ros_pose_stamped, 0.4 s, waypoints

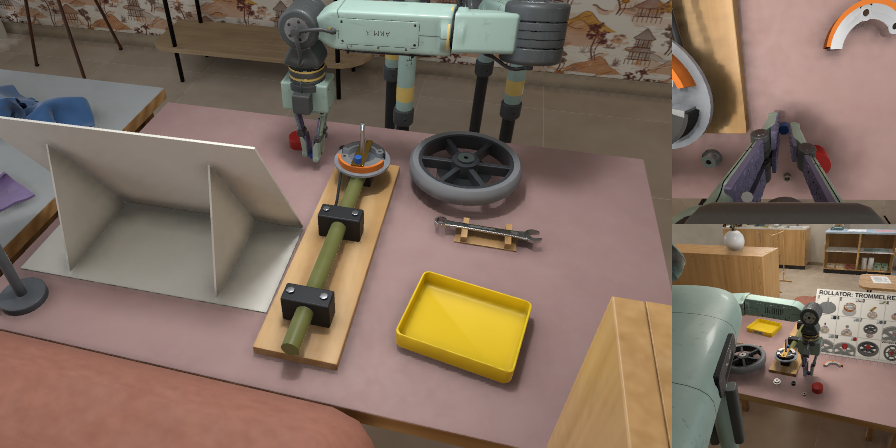R 475 -385 839, 0 0 -100, -33 -95 0, 11. Base. Camera 1403 -389 1459, -75 4 -66, 7 100 -3
pose: {position: {x: 0.4755, y: -0.3853, z: 0.8387}, orientation: {x: -0.986, y: 0.165, z: 0.001, w: 0.001}}
gripper: {position: 0.0110}
base: {forward: 0.0000, left: 0.0000, turn_left: 0.000}

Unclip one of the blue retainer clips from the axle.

pose: {position: {x: 0.4752, y: -0.3858, z: 0.8197}, orientation: {x: -0.986, y: 0.164, z: 0.000, w: -0.001}}
gripper: {position: 0.0262}
base: {forward: -0.0001, left: 0.0000, turn_left: 0.000}
